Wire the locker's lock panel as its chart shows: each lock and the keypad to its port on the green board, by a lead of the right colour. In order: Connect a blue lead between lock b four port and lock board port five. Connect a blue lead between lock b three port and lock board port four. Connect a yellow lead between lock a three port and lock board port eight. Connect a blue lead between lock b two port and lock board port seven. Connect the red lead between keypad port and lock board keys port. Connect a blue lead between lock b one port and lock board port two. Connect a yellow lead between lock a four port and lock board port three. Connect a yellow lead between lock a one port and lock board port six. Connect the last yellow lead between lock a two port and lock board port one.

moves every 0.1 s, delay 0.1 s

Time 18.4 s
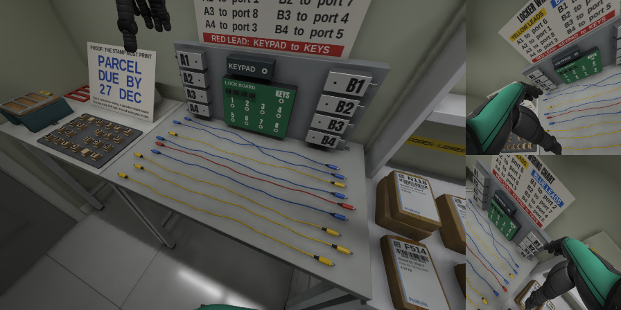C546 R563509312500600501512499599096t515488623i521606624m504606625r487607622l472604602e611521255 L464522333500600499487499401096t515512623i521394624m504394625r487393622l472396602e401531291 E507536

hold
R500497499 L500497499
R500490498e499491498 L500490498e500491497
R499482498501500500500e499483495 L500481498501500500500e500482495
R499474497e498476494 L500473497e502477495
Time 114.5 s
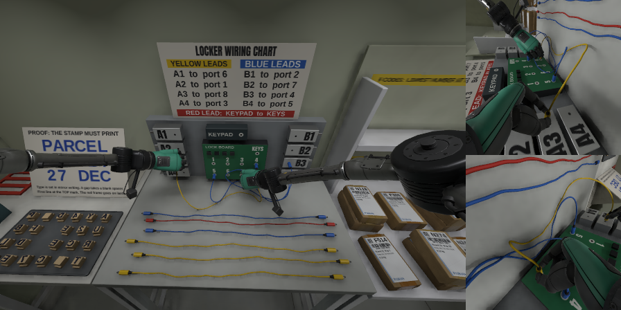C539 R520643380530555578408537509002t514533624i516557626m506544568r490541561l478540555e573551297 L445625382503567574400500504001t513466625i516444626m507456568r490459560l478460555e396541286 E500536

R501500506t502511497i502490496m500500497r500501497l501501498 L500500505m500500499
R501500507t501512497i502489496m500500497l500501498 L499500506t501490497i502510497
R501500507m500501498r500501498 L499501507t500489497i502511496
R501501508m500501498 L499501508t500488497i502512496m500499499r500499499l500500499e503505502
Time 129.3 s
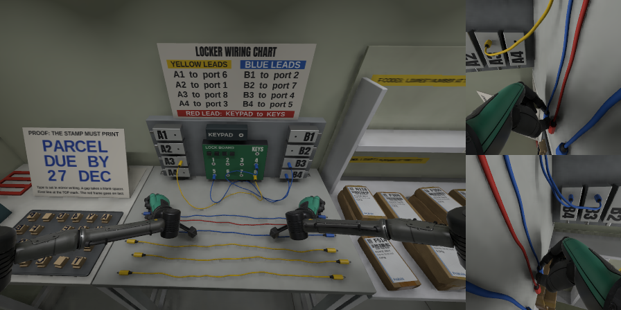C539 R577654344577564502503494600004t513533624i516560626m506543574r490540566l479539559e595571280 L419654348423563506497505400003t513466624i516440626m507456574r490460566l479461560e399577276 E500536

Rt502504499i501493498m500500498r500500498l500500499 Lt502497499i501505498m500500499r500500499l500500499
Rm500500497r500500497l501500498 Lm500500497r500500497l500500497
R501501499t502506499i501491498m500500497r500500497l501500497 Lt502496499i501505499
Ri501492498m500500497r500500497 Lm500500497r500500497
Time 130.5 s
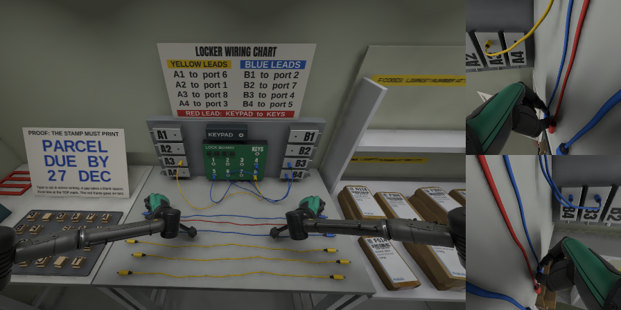C539 R577654344577564502503494600002t513534624i516557627m506544569r490541561l479540556e595571280 L419654348423563506497506400002t514466624i516442626m507456569r490459562l479460556e399577276 E500536

R497483499500493500500e510486499 L507478499500506500500
R495480498500489499500 L512476498500511501500
R493478498500486499500 L519478497500515501500
R491476499499483499500 L526484498500517501500
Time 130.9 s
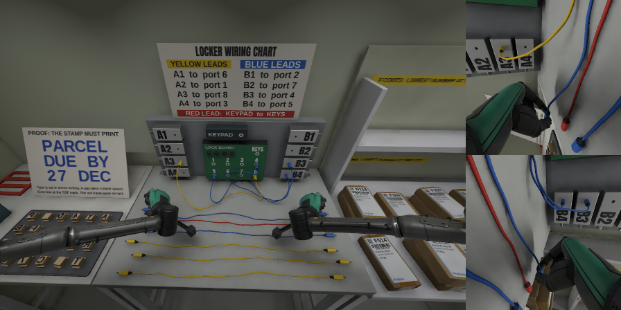C539 R576648344577564506497494600002t514533625i516557626m506544569r490541561l479540556e599566278 L421648347423563510491505401002t515466624i516442626m507456569r490459562l479460556e395574275 E500536

R491477498499482500500 L531491499500517501500t500495499r500500499l500500499
R490478499500483500500 L535497499499518501500e502497504
R490477500500483500500 L537499499499518500500e504498506
R490477500500483499500 L537499499500518500500e505499506
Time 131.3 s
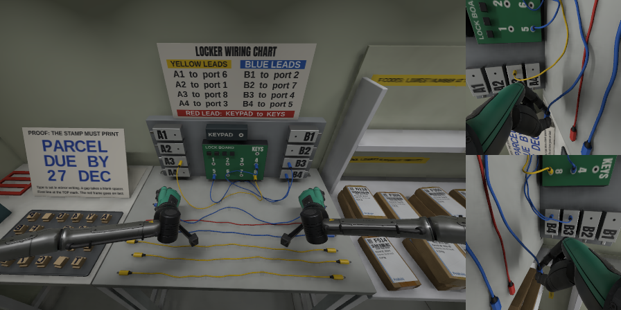C539 R572638344573563526471495595002t514533625i516557626m506544569r490541561l479540556e606559274 L434642347428562530465505406002t514466624i516442626m507456569r490459561l479460555e394572275 E500536

R490478500500483499500 L536500499500517501500
R490477501500483499500 L537499499500518501500
R490477501500483500500 L536499499500518501500
R490477501500483500500 L536500499500518500500
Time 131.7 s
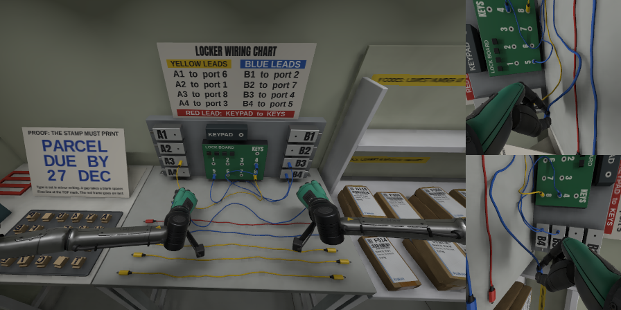C539 R567629345566562543449496586002t514533625i516557626m506544569r490541561l479540556e612553268 L450642348436561547443504418002t514466624i516442626m507456569r490459561l479460555e396572277 E500536

R490478501500483499500e512485483 L536500500500518500500e507497507
R491478501500482499500e511485483 L536499500499518500500
R491477501500482500500 L535499500499518501500
R491479501499483500500 L536500500500518501500
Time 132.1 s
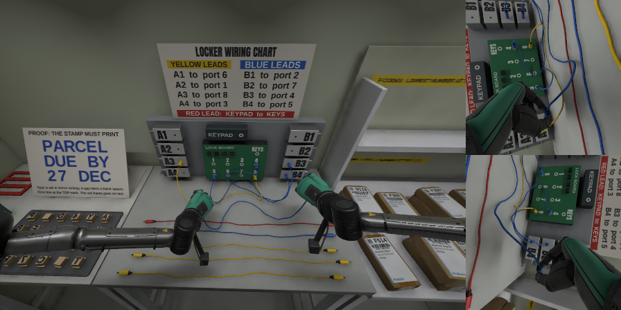C539 R563621346556561556432496573002t514533625i516557626m506544569r490541561l479540556e617548261 L463642348448561560427503432002t514466624i516442626m507456569r490459561l479460555e399571280 E500536

R491478503499483500500 L535499500500518501500
R492480505500483499500 L535500500499518500500
R493483507500483499500 L535500501499518500500e510495510
R494488511500483500500 L534500504500518500500e512494512
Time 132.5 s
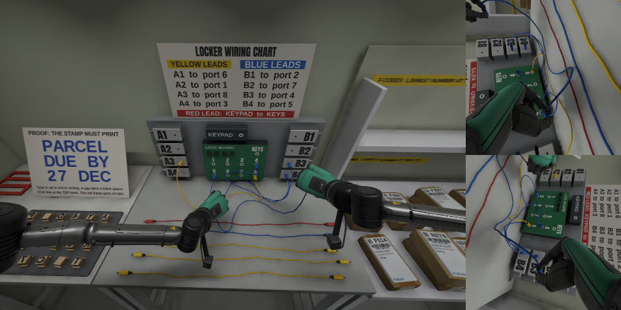C539 R559611347540561568414498552002t514533625i516557626m506544569r490541561l479540556e620544255 L480642349465561571411501455002t514466624i516442626m507456569r490459561l479460555e403571283 E500536

R494492515500482500500 L532500507500518500500
R496497518500482500500 L529502512499518501500
R496499521500482500500t500506499m500500499l500500499 L527502518499518501500
R498501523500483500500 L523503524500518500500
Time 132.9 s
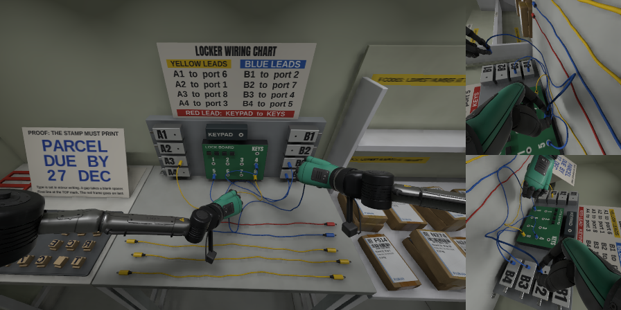C539 R556607353522561576404499529002t514533625i516557626m506544569r490541561l479540556e620541255 L494642351483561577402500479002t514466624i516442626m507456569r490459561l479460555e408569287 E500536

R498501525500484499500 L521503528500517500500
R499501528500487499500 L519503534500512500500
R499501532500490500500 L517502539
R500502532 L511502537
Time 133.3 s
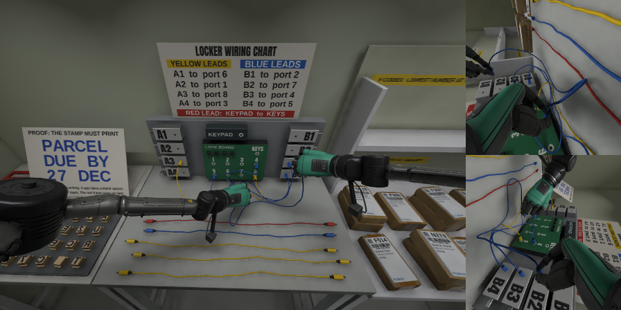C539 R554608363506561579400500507002t514533625i516556626m506544568r490541561l478540555e616535264 L504643363500561579400499501002t514466624i516442626m507456569r490459561l479460555e417568292 E500536

R500501528 L505500532
R500499520500500500500 L501499522
R499499512 L500499513500500500500
R499499505 L500499505
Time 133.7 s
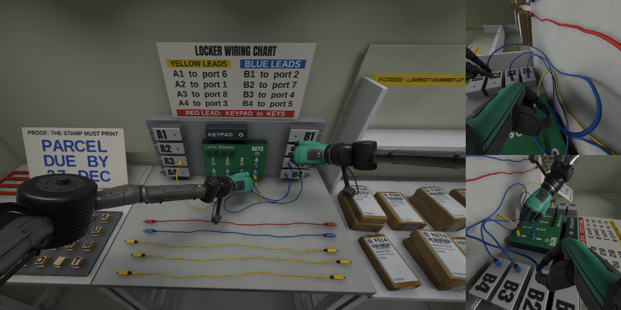C539 R554609374502561579400499503002t514533625i516556626m506544568r490541561l478540555e609534273 L507644375501561579400500502002t514466624i516442626m507456569r490459561l479460555e426569294 E500536

hold
hold
R500500501498501500500 L500500501500499500500
R499500503496501500500 L500499503
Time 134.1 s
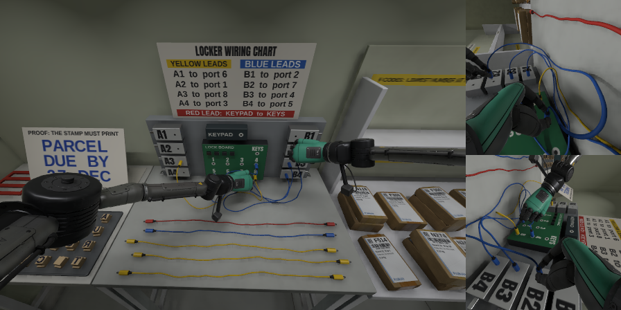C539 R554608376502561579400499503002t514533625i516556626m506544568r490541561l478540555e608534274 L507644377501561579400500502002t514466624i516442626m507456569r490459561l479460555e427569295 E500536

R498499504495502500500 L499499504500498500500
R499499504495502500500 L499499504
R499499504 L500500504
R500499505 L500499504
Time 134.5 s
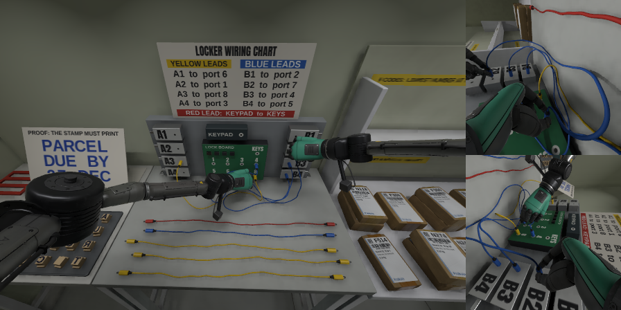C539 R554609377503566575400499505002t514533625i516556626m506544568r490541561l478540555e605530277 L507644379500561579400500500002t514466624i516442626m507456569r490459561l479460555e429568295 E500536

R501500504 L500500504
R500499503 L500499503
R500499502 L500500502
hold
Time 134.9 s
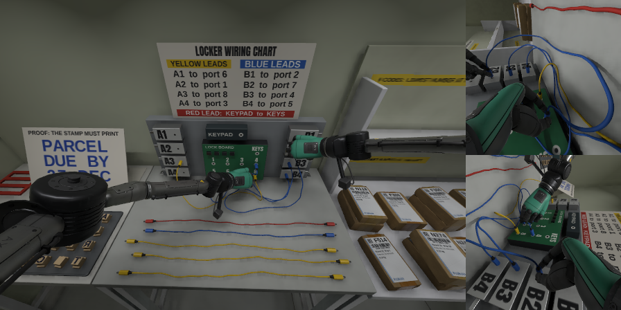C539 R553608379503567575400499505002t514533625i516556626m506544568r490541561l478540555e604530279 L507644380500561579400500500002t514466624i516442626m507456569r490459561l479460555e430569295 E500536

hold
hold
hold
hold
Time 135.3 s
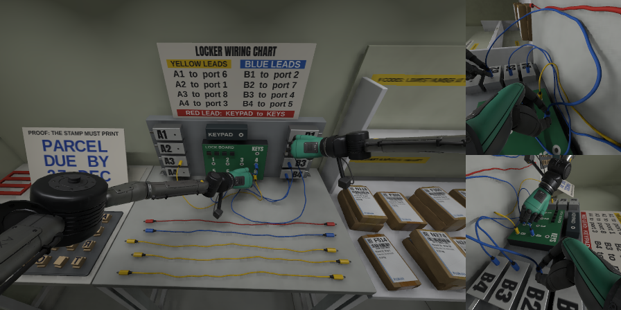C539 R553608379503566575400499505002t514533625i516556626m506544568r490541561l478540555e603530279 L507644380500561579400500500002t514466624i516442626m507456569r490459561l479460555e430569295 E500536

hold
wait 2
Rt501509497 Lt500494498
Rt501514496i502489497r500501499 Lt500490497i501509497m500500499r500500499
Rt502517494i503485495m500501498r500501498l500501498 Lt501486495i502513495m500500497r500499498l500499498
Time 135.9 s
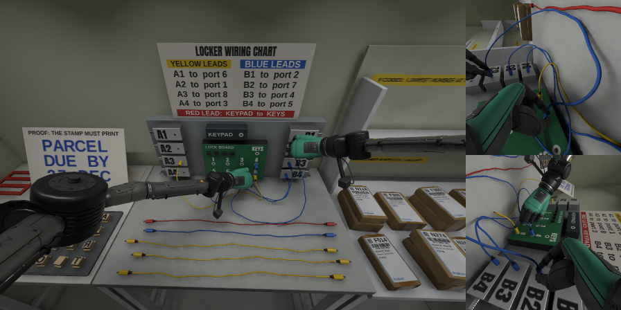C539 R553608379503566575400499505002t514533625i516556626m506544568r490541561l478540555e603530279 L507644380500561579400500500002t514466624i516442626m507456569r490459561l479460555e430569295 E500536

R500501503t501515495i502485495m500500497r500500497 L500499502r500499497
R500501504t501513496i502486495r500501497l501501498 L500499504m500500497l500499498
R500500505t501511497i502488496m500500497l500501498 L499500506m500500497r500499498l500499498
R500500507t501512496i502487495r499501498 L499500507r499499498
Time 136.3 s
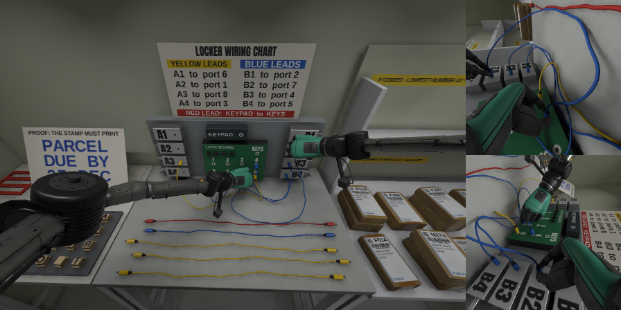C539 R553609380503566575400499505000t514535624i516557627m506544566r490542558l478541553e603530279 L507643381500561579400500500000t514465624i517443625m507456566r490458558l478459553e430568296 E500536

R500501508t501514495i502486494m500501498r499501498 L499500507
R501501508t501516495i502484494 L499500508500499500500
R501501509 L499501509
R501502510i502485495 L499501510
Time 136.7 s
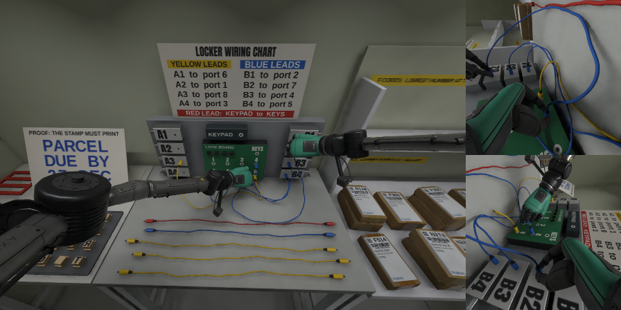C539 R553608382503567575400499505001t515535624i516556626m506545563r490543556l478542551e602530281 L507643382500562579400500500000t515465624i517443625m507456564r490457556l478458551e431569296 E500536

Rt500515495 L498501510
R501502507
R501501504 L499501504t501488496i502514495m500499499
R501502502 L499501502
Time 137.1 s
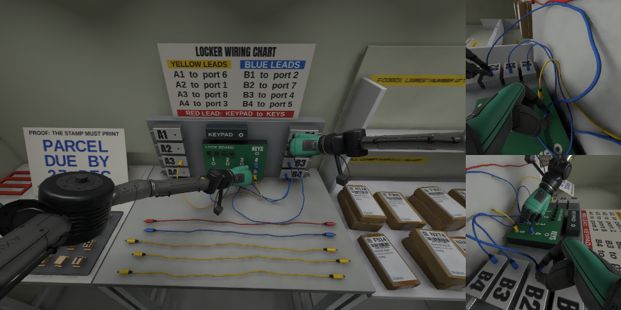C539 R553608383503567575400499505001t515535624i516556626m506545563r490543556l478542551e601530282 L507643384500562579400500500000t516465624i517443625m507456563r489457556l478458551e433569296 E500536

R500502500 L499501500
R500502498 L499501498
R500502497 L499500497
Lt501489497i501512496
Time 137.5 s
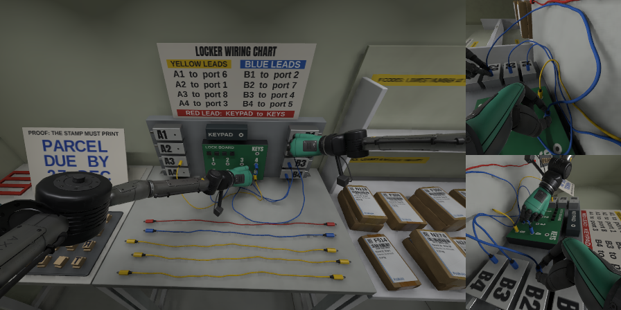C539 R553608381504566575400499505001t514535624i516557626m506545563r490543556l478542551e602530280 L507643382499561579400500499001t515465624i517443625m507455563r489457556l478458551e431569296 E500536

L500500498t501491498i501511497
Lt501490497i501512496
Lt502488496i502514495
Rt502512496i503486495 Lt502487496
